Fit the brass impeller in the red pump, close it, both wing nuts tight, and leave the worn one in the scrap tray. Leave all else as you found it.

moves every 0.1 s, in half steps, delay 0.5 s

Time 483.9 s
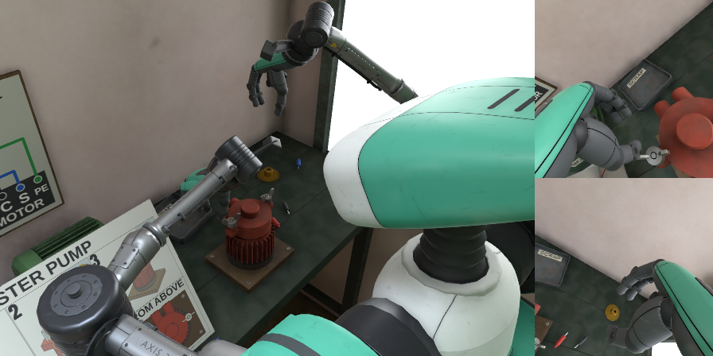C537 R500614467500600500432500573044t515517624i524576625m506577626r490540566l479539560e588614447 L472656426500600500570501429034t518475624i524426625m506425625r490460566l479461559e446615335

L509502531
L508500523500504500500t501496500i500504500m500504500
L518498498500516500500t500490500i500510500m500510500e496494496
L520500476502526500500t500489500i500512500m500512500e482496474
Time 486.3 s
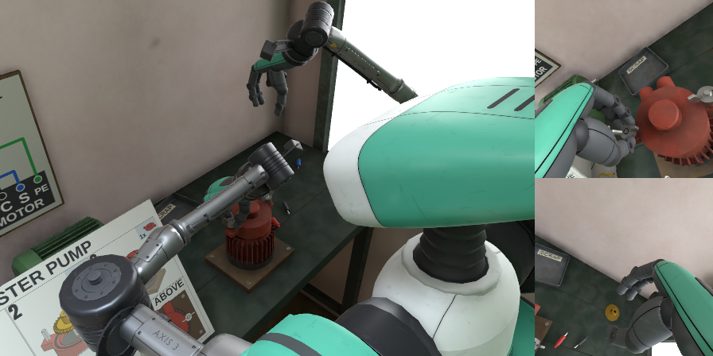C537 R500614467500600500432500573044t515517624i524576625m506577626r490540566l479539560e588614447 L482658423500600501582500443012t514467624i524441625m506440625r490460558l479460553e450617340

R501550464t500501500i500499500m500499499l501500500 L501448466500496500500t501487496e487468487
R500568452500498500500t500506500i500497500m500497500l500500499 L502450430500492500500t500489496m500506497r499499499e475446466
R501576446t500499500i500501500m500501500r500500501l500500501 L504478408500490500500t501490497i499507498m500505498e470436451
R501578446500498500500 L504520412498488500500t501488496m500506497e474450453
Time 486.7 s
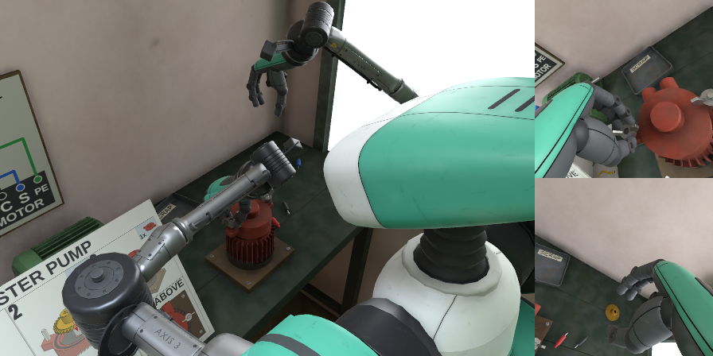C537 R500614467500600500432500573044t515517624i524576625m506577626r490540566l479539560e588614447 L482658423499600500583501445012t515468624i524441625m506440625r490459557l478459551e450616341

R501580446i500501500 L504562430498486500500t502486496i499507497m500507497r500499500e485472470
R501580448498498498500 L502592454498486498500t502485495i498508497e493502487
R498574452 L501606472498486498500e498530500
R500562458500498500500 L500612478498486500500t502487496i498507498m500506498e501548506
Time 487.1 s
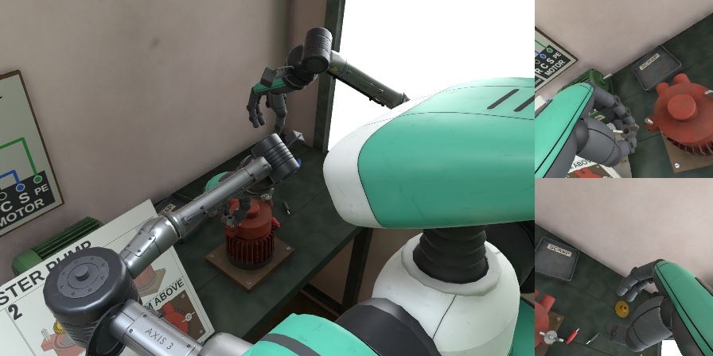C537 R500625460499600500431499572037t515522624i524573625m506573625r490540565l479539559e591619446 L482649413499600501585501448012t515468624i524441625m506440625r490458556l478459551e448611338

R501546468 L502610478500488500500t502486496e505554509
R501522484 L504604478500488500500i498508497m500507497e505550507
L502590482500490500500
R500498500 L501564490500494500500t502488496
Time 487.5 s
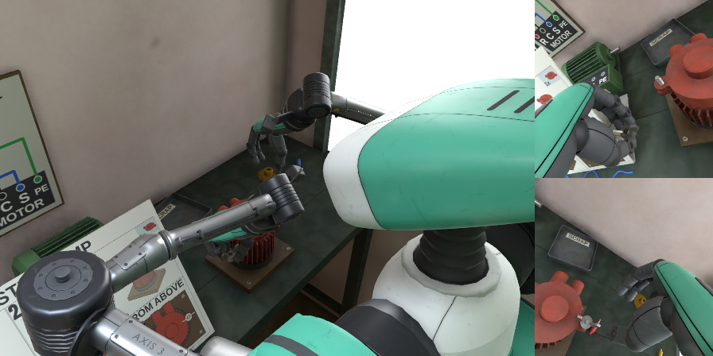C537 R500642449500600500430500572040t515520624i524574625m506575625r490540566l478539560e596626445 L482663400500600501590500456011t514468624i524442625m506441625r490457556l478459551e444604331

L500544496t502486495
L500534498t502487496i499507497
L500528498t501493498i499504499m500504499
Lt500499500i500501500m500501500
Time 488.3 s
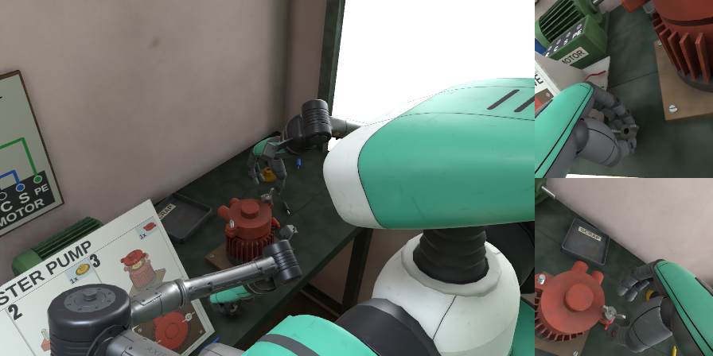C537 R500649443500600500430500571040t515520624i524574625m506575625r490540566l478539560e597629444 L483695395500600500594500466012t514468624i524441625m506440625r490457556l478459551e446621333

Lt501509500i500489500m500491500r500502502l500501502
Lt501512501i500486500m500488500r500503504l500501503
Lt501513501i500486500m500488500r500502507l501503504
R498500502 L500500500t501512501i499490500m500491500l501501505
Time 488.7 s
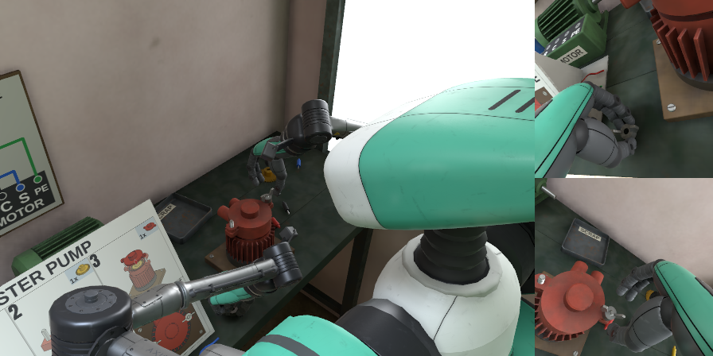C537 R500649443500600500430500571040t515520624i524574625m506575625r490540566l478539560e597629444 L483695395500600500594500466014t514469623i524440625m506439625r490457556l478459551e446621333

R482500516 L500484498t501511501i500497500r500500503
R467502533 L500462498i500499501m500497501r500500504l500499504e496478500
R458502540 L500440500t500501501m500499501r500500502l500500502e494466497
R460504539 L500430500t500498500m500500501r500500502e494464495
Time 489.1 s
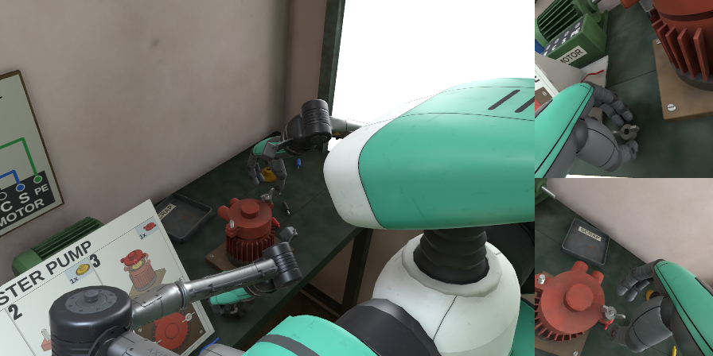C537 R500649443500600500430500571040t515520624i524574625m506575625r490540566l478539560e597629444 L483695395500600500594500466030t515475623i524430625m506430625r490459559l478460553e446621333

R474510524 L500434500m500501500r500500501l501500501e496472496
R491524509 L500446498l501500501e496476496
R500530500 L500468498t499499500
R502526496 L500486500
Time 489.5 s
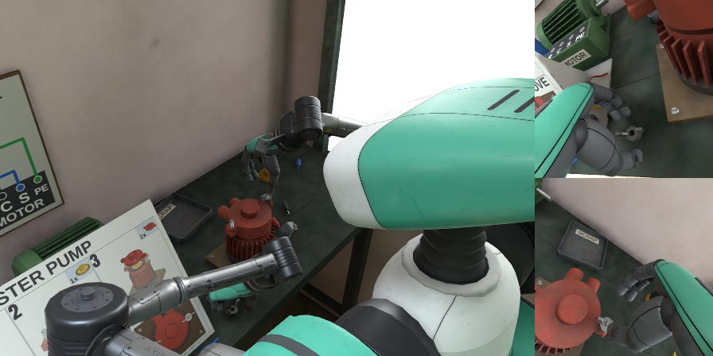C537 R496650448500600500430500571040t515520624i524574625m506575625r490540566l478539560e594630444 L483690395500600500594500466048t516486624i524424625m506423625r490460565l478460558e445620333

R502514474
R505502450
R518498455
R534502477t502496501
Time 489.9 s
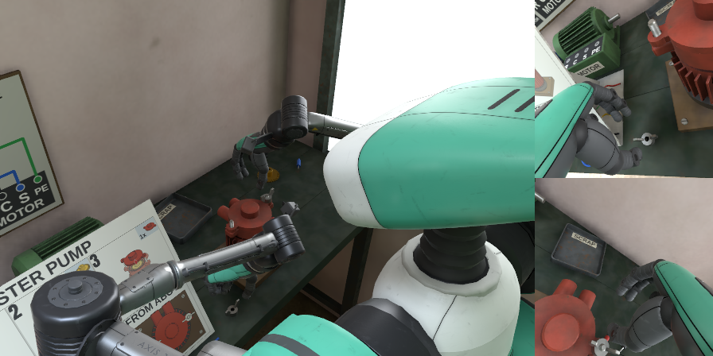C537 R491653452500600500430500571040t515520624i524574625m506575625r490540566l478539560e590630444 L483678395500600500594500466045t516483624i524424626m506423625r490460566l479461559e444613332

R540504504t500495501
R532504519t499494501
R522502528
R513502531t496496500
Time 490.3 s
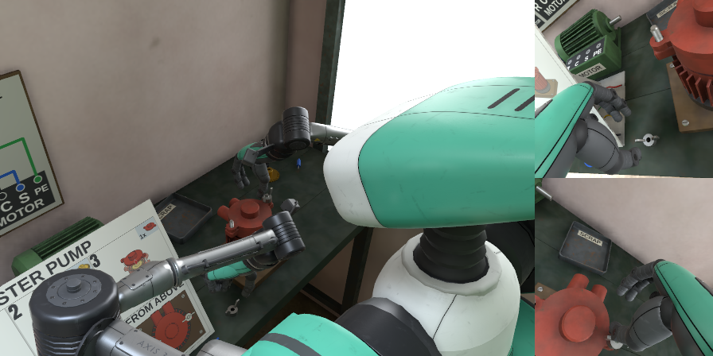C537 R492655446499600501430499571036t514523624i524574625m506575625r490540566l478539560e591632443 L483678395500600500594500466044t515483624i524424626m506423625r490460566l479461560e444613331

R503500536
R493498537t495501500
R475494532
R462494519t497505499
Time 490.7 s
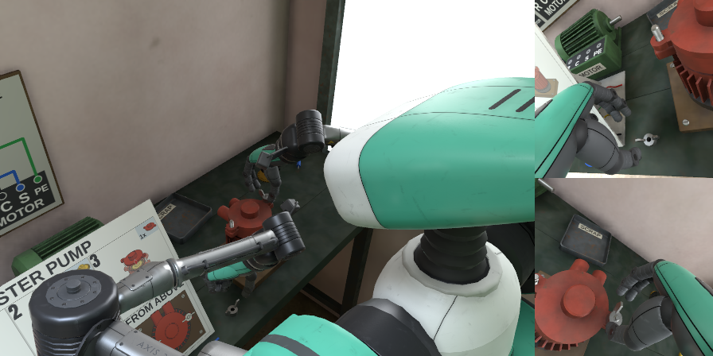C537 R499656447500600500430500571040t518519625i524574625m506575625r490540566l478539560e597631443 L483677395500600500594500466044t515483624i524424626m506423625r490460566l479461560e444613331

R456494498t499507499 L500500500
R460494480t500508499
R471494463t502507499
R488498455t504505500
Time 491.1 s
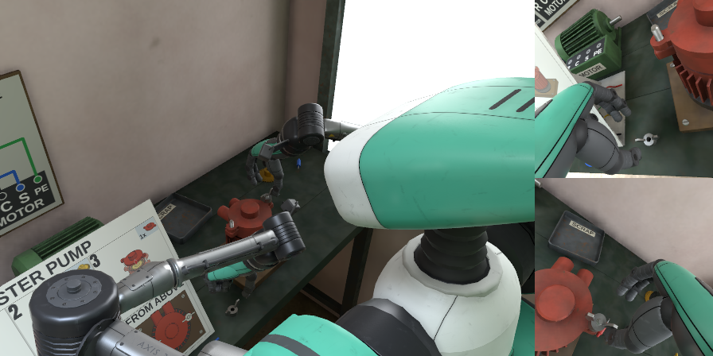C537 R499656453500600500430500571046t515513625i524574625m506575625r490540566l478539560e599630443 L483677395500600500594500466044t515483624i524424626m506423625r490460566l479461560e444613331

R512498455t505502500
R530500463t506499501
R540504484t505496501e534506497
R540506502t503494501
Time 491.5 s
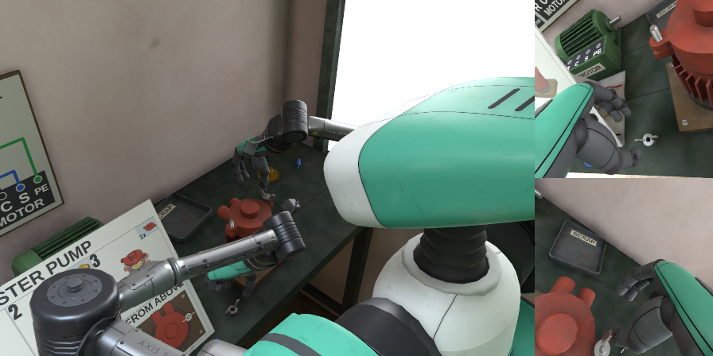C537 R491655453500600500430500571041t510519624i524574625m506575625r490540566l478539560e591631444 L483678395500600500594500466044t515483624i524424626m506423625r490460566l479461560e444613332

R535506517t501493501
R526504526t498493501
R515502532t496494501
R507502535t494496500
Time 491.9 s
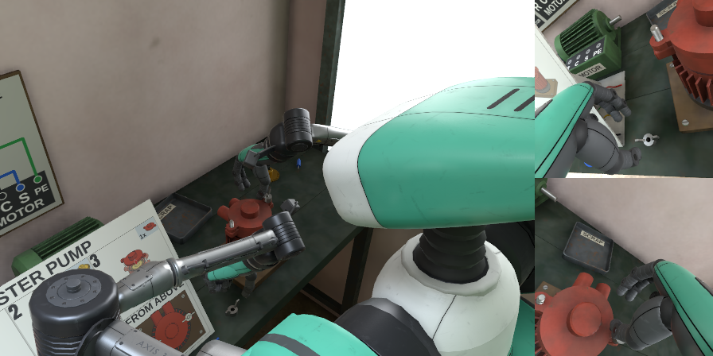C537 R493655445500600501430499571034t515526623i524574625m506575625r490540566l478539560e591631443 L483678395500600500594500466044t515483624i524424626m506423625r490460566l479461560e444613332

R493500537t494499500
R481496536t494502500
R466494523t495505500
R455494504t497507499
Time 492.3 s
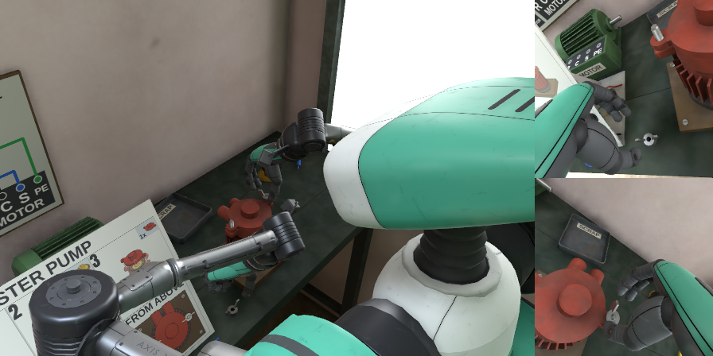C537 R499656448500600500430500571041t521519625i524574625m506575625r490540566l478539560e598631443 L483677395500600500594500466044t515483624i524424626m506423625r490460566l479461560e444613331

R457494482t499508499
R467494467t502508499
R488496457t504506500
R506500452t505503500
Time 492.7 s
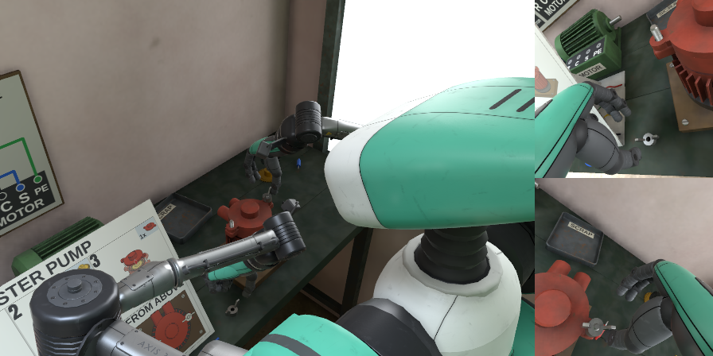C537 R497656455500600500430500571047t514513625i524574625m506575625r490540566l478539560e598631443 L483677395500600500594500466044t515483624i524424626m506423625r490460566l479461560e444613332

R526502462t505500500
R538504477t505497501
R540504498t504495501
R537504513t502493501
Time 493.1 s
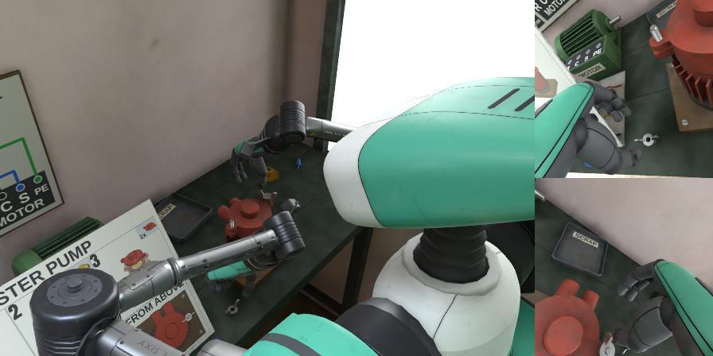C537 R490655451500600500430500571039t510521624i524574625m506575625r490540566l478539560e590631443 L483678395500600500594500466044t515483624i524424626m506423625r490460566l479461560e444613332

R526504524t499492501
R517504530t497493501
R509502535t495495500
R499500538t494498500
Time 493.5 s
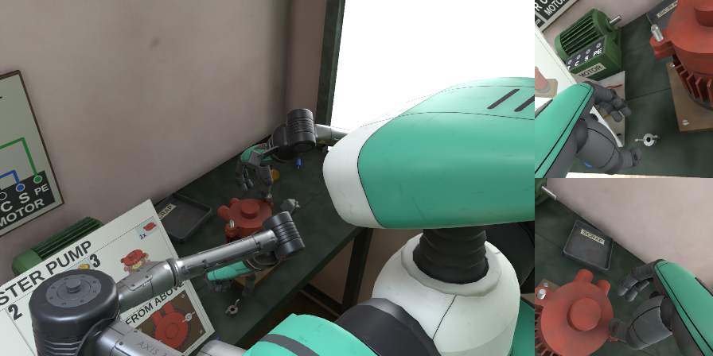C537 R495655445500600500430499571034t517526623i524574625m506575625r490540566l478539560e593632443 L483678395500600500594500466044t515483624i524424626m506423625r490460566l479461560e444613332

R483496537t493501499
R467494529t494504499
R459494508t496506499
R457494490t499508500
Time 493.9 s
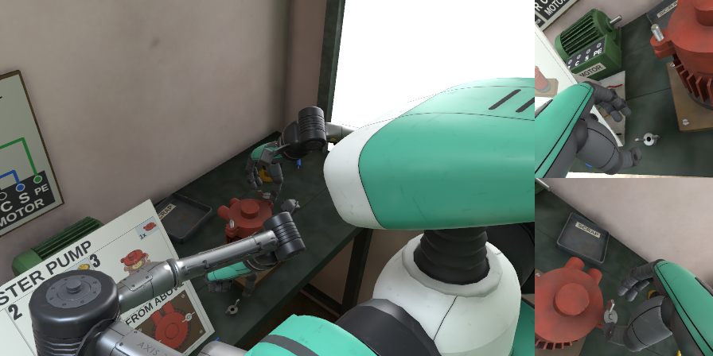C537 R500656449500600500430500571043t520516625i524574625m506575625r490540566l478539560e599631443 L483677395500600500594500466044t515483624i524424626m506423625r490460566l479461560e444613331

R466494471t501508500
R480496458t504507500
R502498452t505505500
R520500456t506502500e510510497
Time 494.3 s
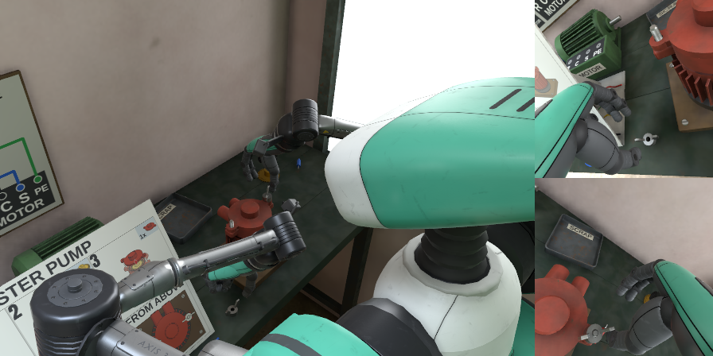C537 R496655455500600500430500571046t512513624i524574625m506575625r490540566l478539560e597630443 L483677395500600500594500466044t515483624i524424626m506423625r490460566l479461560e444613332

R535502473t506498501
R541504492t504495501
R532504507t502493501
R515502511t499492501
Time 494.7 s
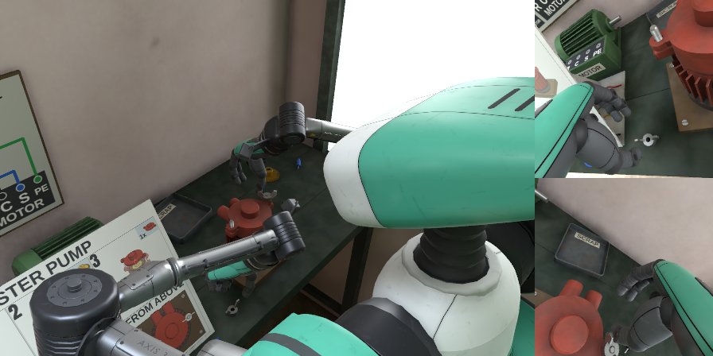C537 R490654449500600500430500571037t510523624i524574625m506575625r490540566l478539560e589631444 L483678395500600500594500466044t515483624i524424626m506423625r490460566l479461560e444613332

R503500510t498493501
Rt496494501
Rt495495500
hold
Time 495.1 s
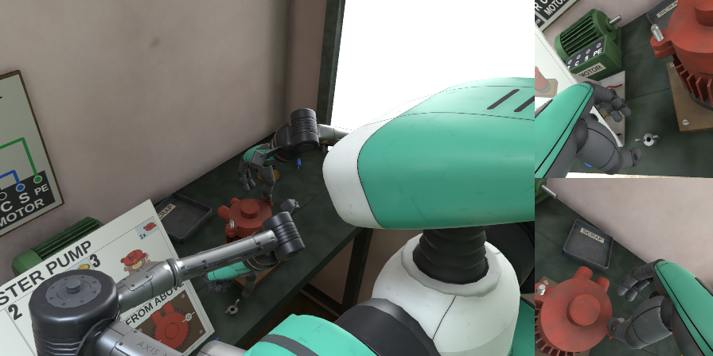C537 R496655445500600500430499571034t518525624i524574625m506575625r490540566l478539560e594632443 L483678395500600500594500466044t515483624i524424626m506423625r490460566l479461560e444613331

Rt494497500
Rt494498500
R505500509t494499500
R516502524t495500499
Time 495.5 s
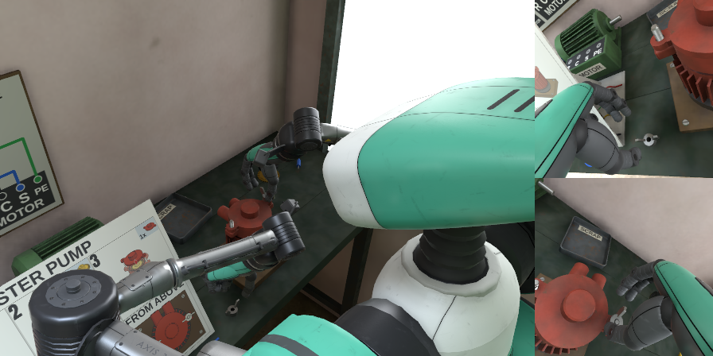C537 R497655446500600500430500571041t519518625i524574625m506575625r490540566l478539560e596632443 L483678395500600500594500466044t515483624i524424626m506423625r490460566l479461560e444613331

R519502538t495501499
R506500543
R485498537t496504499
R466496523t498505499
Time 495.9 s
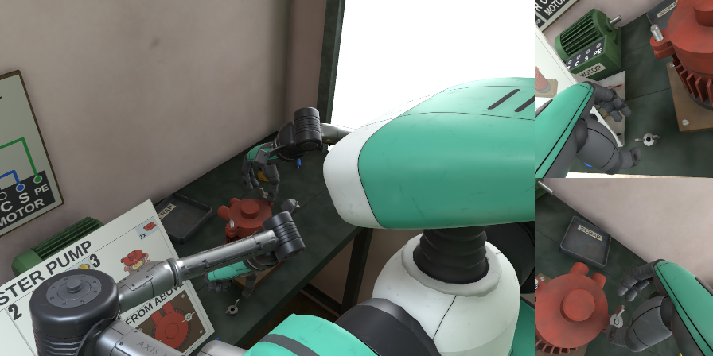C537 R497655446500600500430500571043t516517625i524574625m506575625r490540566l478539560e596632443 L483678395500600500594500466044t515483624i524424626m506423625r490460566l479461560e444613332

R455494504t501506500
R455494484t504506500
R467492467t506505500
R486494455t506504500
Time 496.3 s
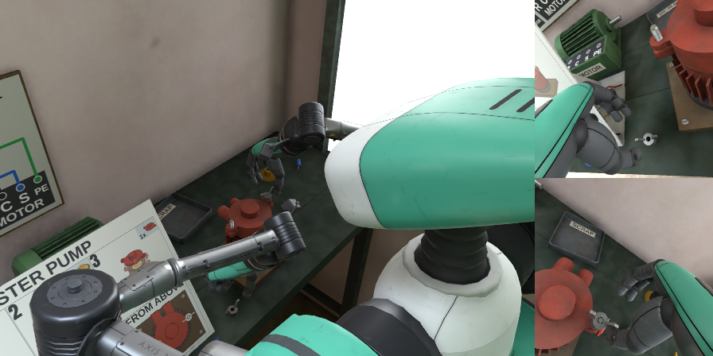C537 R499655453500600500430500571045t512515624i524574625m506575625r490540566l478539560e599631443 L483677395500600500594500466044t515483624i524424626m506423625r490460566l479461560e444613332

R504498454t506502501
R524502462t506499501
R536504477t505497501
R540504498t502496500
